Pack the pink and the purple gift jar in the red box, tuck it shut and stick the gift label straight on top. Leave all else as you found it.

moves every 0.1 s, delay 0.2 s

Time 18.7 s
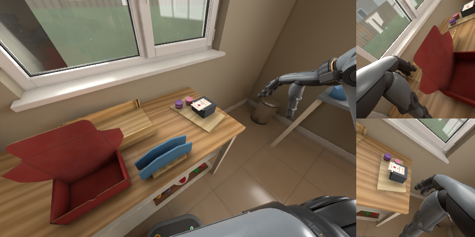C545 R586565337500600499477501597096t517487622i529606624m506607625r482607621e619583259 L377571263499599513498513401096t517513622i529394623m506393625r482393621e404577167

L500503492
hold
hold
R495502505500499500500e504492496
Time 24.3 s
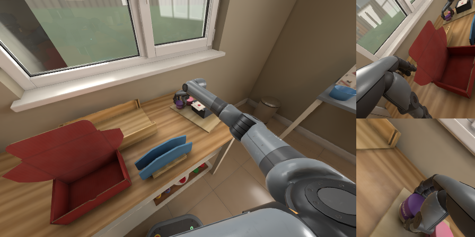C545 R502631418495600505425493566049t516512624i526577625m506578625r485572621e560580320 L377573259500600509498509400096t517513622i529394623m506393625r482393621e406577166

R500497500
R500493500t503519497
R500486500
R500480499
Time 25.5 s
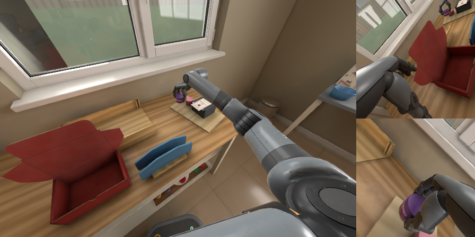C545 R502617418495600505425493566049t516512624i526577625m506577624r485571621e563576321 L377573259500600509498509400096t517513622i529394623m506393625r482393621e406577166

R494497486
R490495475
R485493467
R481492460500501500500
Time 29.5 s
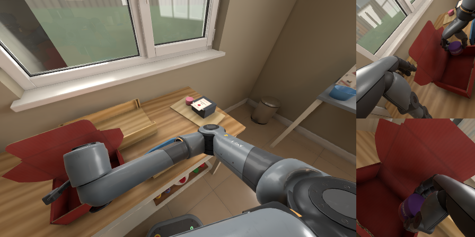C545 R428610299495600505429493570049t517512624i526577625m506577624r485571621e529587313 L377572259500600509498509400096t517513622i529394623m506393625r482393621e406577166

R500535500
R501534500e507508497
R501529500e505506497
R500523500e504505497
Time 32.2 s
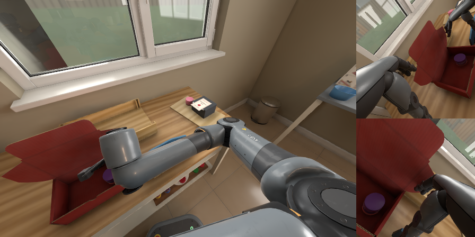C545 R454603315496600506445493583096t517487622i529602625m506607625r482607621e551583319 L377572259500600509498509400096t517513622i529394623m506393625r482393621e406577166

R537500550500511500500e541493497
R534501554500511500500e535492496
R533500556500511499500e529493495
R532501555500511499500e524494495
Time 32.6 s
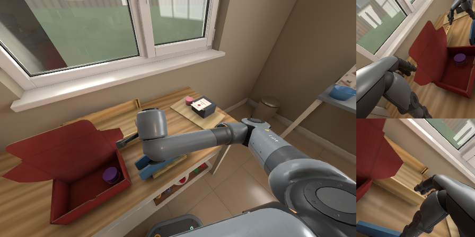C545 R469603334496600506457493590096t517487622i529602625m506607625r482607621e569582318 L377573259500600509498509400096t517513622i529394623m506393625r482393621e406577166

R531501555501511500500e518497495
R531501556501511500500e514499495
R531501556501511500500e511496497
R530502555501511500500
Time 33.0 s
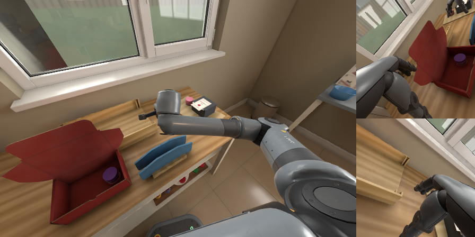C545 R482603358498600506472493596096t517487622i529602625m506607625r482607621e577580316 L377572259500600509498509400096t517513622i529394623m506393625r482393621e406577166

R530502555501511500500
R530501556500511500500
R530501556500512500500
R530502555501511500500
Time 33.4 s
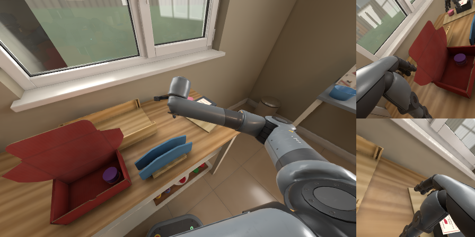C545 R495604382499600506488494599096t517487622i529602625m506607625r482607621e579578316 L377573259500600509498509400096t517513622i529394623m506393625r482393621e406577166

R530501556501511500500e491489508
R530501556501511500500
R529501555501511500500
R527502551501510500500
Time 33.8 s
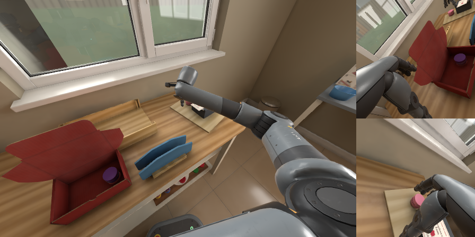C545 R510605410501600506507494600096t517487622i529602625m506607625r482607621e575574319 L377573259500600509498509400096t517513622i529394623m506393625r482393621e406577166

R524501545501509500500
R517501533501507500500
R510500520501504500500
R504500509
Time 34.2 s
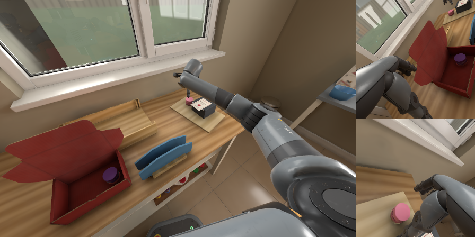C545 R519605426501600506518494598096t517487622i529602625m506607625r482607621e565570323 L377573259500600509498509400096t517513622i529394623m506393625r482393621e406577165

hold
hold
hold
R500505500t500503501i500499500m500497500r500497500
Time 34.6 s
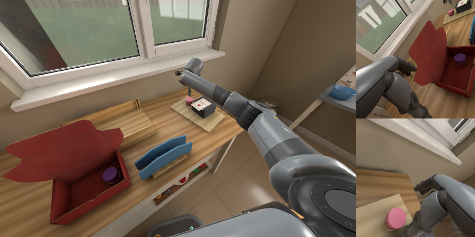C545 R520605428501600506519493598096t517487622i529602625m506607625r482607621e563569324 L377573259500600509498509400096t517513622i529394623m506393625r482393621e406577166

R500511500t500505502i500497500m500495500r500495500
R499519499i500497500
R499526498t500505501i500500499m500495500r500495500
R499531497t500505501i500502499m500495500r500495500
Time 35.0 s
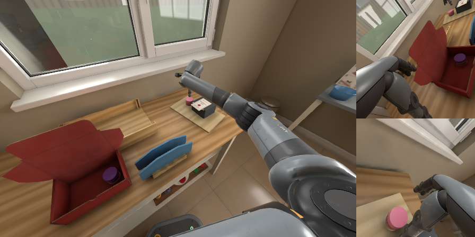C545 R520611428501600507519493598091t517491623i528595627m506602625r482602621e563571323 L377573259500600509498509400096t517513622i529394623m506393625r482393621e406577166

R500532498i500503498e500510497
R500530499i500504498m500495500r500495500
R500527500t500501500i500504498m500495500r500495500
R500522500i501506498m500495500r500495500
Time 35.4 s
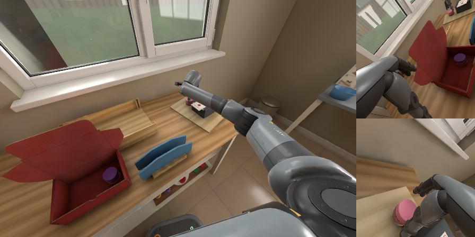C545 R520624427502600507519493598083t517496624i528594627m506597625r483596621e562575322 L377572259500600509498509400096t517513622i529394623m506393625r482393621e406577166

R500517499t500501500i501509498m500495500r500495500
R500510500t500502500m500495500r500495500
R500504500t500503499m500495500r500495500
R500501500m500495500r500495500
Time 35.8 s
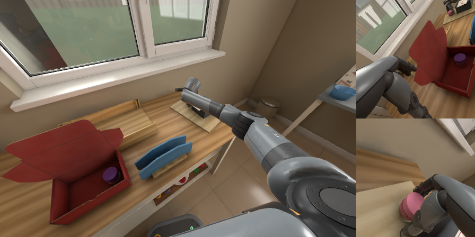C545 R520631427501600507519493598082t517497624i528599626m506591625r483591621e561578321 L377572259500600509498509400096t517513622i529394623m506393625r482393621e406577166

Rt500503500m500495500r500495500
Rt500505500m500495500r500495500
Rt500506500m500495500r500495500
Rt500504500m500495500r500495500
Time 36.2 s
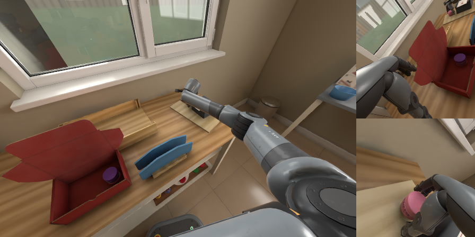C545 R520631427501600507519493598076t517501624i529601625m506585625r484585621e561578321 L377572259500600509498509400096t517513622i529394623m506393625r482393621e406577166

Rt500504500m500495500r500495500
Rt500505500m500495500r500495500
Rm500495500r500495500
Rt500504500m500495500r500495500
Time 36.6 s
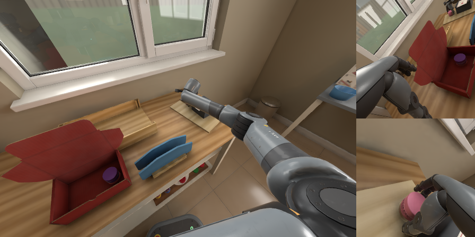C545 R520631427501600507519493598066t517508624i529601625m506579625r485578621e561578321 L377572259500600509498509400096t517513622i529394623m506393625r482393621e406577166

Rt499504500m500495500r500495500
Rt499504500m500499500r500495500
Rt500504500i500499500m500499499r499509500
Rt501511499i500495501m500497498r499511500
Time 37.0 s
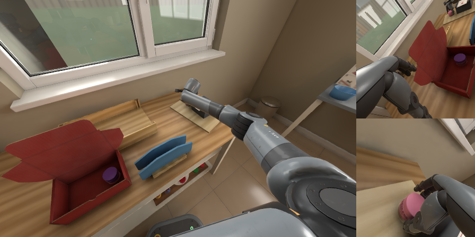C545 R520631427501600507519493598063t517510624i529601625m506576625r485573621e561578321 L377572259500600509498509400096t517513622i529394623m506393625r482393621e406577166

Rt501517498i499492502m500494498
Rt501517498i500494501m500493498
Rt501515498i500496500m500490498r500499500
Ri500497500m500487498
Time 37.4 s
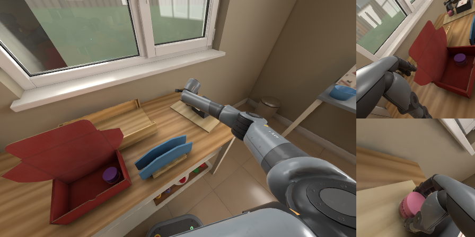C545 R520631427501600507519493598054t518515623i528592627m506579625r484583621e561578321 L377572259500600509498509400096t517513622i529394623m506393625r482393621e406577166

Rt500514498i500500499
Ri500501499
Ri501502499
hold
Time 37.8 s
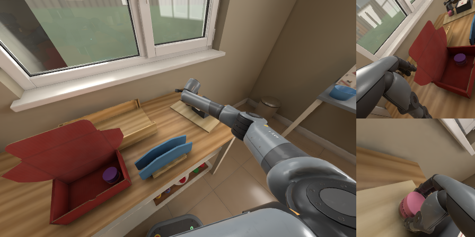C545 R520631427501600507519493598052t517514623i527587628m506578625r484582621e561578321 L377572259500600509498509400096t517513622i529394623m506393625r482393621e406577166

R500499500
R500497500
R500493500
R500486500
R500480499
R500475499
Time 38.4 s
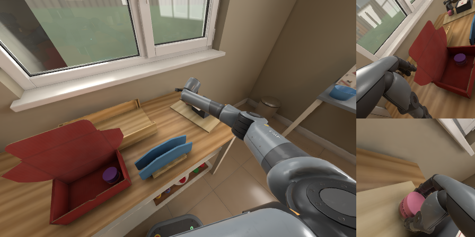C545 R520627427501600507519493598052t517514623i527587628m506578625r484582621e561577321 L377572259500600509498509400096t517513622i529394623m506393625r482393621e406577166

R501475500
R500481500
R500487500
R500493500
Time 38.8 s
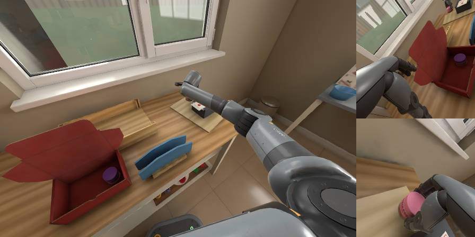C545 R520619427501600507519493598052t517514623i527587628m506578625r484582621e563574322 L377572259500600509498509400096t517513622i529394623m506393625r482393621e406577166

hold
hold
R500492500
R500484500
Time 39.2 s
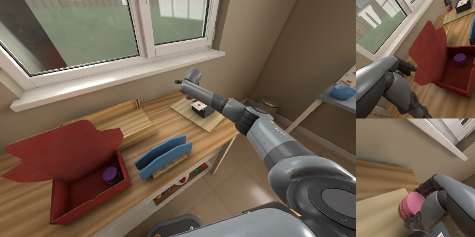C545 R520617427501600506519493598052t517514623i527587628m506578625r484582621e563574322 L377572259500600509498509400096t517513622i529394623m506393625r482393621e406577166

R500474500e503488503
R500469499e504486503
R500471499e503487503
R500480499
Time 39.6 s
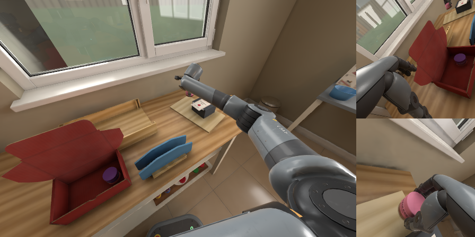C545 R520606427501600507519493598052t517514623i527587628m506578625r484582621e564570323 L377572259500600509498509400096t517513622i529394623m506393625r482393621e406577166

R500489500
hold
hold
hold
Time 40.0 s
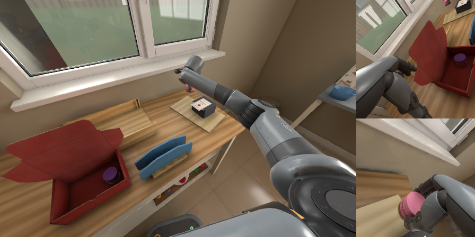C545 R520602427501600507519493598052t517514623i527587628m506578625r484582621e565567324 L377573259500600509498509400096t517513622i529394623m506393625r482393621e406577166

B498500503
Ri501503499 B493500514
B485500529
R498497498 B477499545
R497496497 L499499495 B470498558
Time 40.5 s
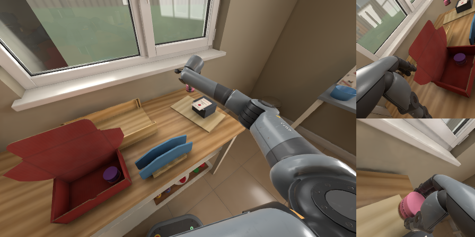C545 R520603427501600506519494598052t517514623i527587628m506578625r484582621e563567322 L377572259500600509498509400096t517513622i529394623m506393625r482393621e407577162

L499499495 B465498566
R499498498 B462497570
B460497573
B461497573
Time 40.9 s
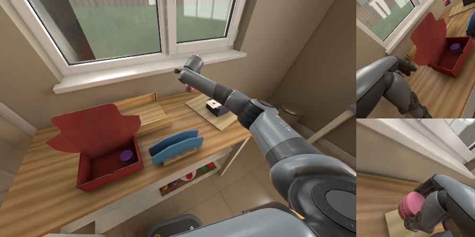C545 R520602427502600506519493598052t517514623i527588628m506578625r484582621e565567324 L377573258500600509498509400096t517513622i529394623m506393625r482393621e407577166

L500500499 B463497568
B466498561
L501500501 B472498550
R502501501 B478499538
